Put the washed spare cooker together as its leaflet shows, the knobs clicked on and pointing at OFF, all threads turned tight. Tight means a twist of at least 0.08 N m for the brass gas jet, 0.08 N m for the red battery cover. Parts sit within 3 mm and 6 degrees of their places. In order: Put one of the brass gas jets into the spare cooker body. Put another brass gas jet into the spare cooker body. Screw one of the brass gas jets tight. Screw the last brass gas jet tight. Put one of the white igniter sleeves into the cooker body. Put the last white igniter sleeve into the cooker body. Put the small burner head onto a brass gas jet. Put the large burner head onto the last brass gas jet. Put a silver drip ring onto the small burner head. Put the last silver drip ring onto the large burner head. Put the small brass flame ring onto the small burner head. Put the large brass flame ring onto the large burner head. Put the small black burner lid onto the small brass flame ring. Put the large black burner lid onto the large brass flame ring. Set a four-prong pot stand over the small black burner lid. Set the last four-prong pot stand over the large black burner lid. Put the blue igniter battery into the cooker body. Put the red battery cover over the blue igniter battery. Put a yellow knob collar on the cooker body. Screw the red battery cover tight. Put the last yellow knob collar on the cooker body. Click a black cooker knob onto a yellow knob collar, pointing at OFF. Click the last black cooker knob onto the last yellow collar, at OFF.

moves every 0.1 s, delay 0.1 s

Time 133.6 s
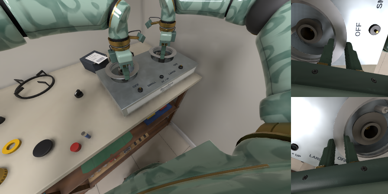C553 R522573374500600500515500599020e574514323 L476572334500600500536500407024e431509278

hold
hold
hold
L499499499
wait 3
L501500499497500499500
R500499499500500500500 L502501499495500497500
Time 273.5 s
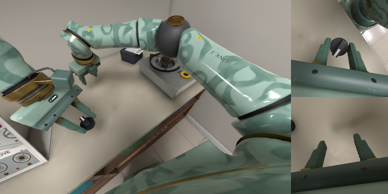C553 R427584343468593518549500587058e516527318 L456567278536593490474500404036e376517243

hold
R501499500
B500500504
B500500518
B500500536
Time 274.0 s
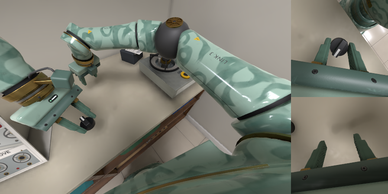C553 R427584343467593518549500587058e516527318 L456567278536593490474500404036e376517243

B500501550
B500501558
B500500558
B500500549
B500500534
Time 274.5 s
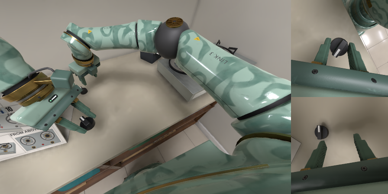C553 R427584343467593518549500587058e516527318 L456567278536593490474500403036e376517243

B500500516
hold
hold
hold
hold
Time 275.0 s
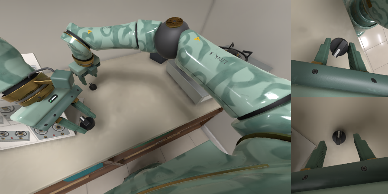C553 R427584343467593519549500587058e516527318 L456567278536593490474500404036e376517243

R495508500
R491518501
R492526500
R496526500
R499522499
